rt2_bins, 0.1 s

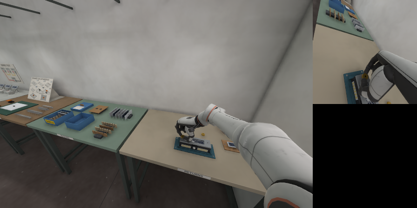R 575 78 64, 4 1 -100, 78 62 4, 9, tips 24 45 154, 25 85 157, 9 64 89, -14 61 80, -31 59 72. Base. Camera 31 171 576, 88 14 -45, 15 -99 0

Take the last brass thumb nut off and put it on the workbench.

0 129 128 130 128 127 133 255 128 128 128 128 128 128 128 128 128 128 128 128 128 128 128 128 128 128
